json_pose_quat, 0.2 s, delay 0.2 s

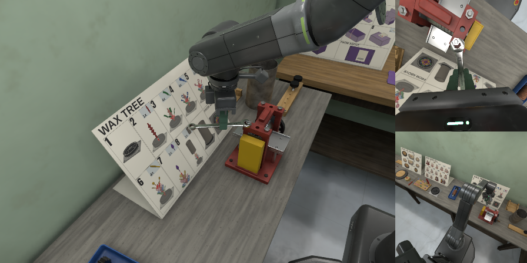R 553 -87 181, 0 0 -100, -56 83 0, 13. Camera 326 355 626, 42 -59 -69, -84 -54 -5
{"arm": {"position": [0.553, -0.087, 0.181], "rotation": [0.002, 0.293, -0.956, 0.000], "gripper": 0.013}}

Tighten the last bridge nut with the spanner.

{"arm": {"position": [0.563, -0.081, 0.199], "rotation": [0.002, 0.277, -0.961, 0.002], "gripper": 0.000}}
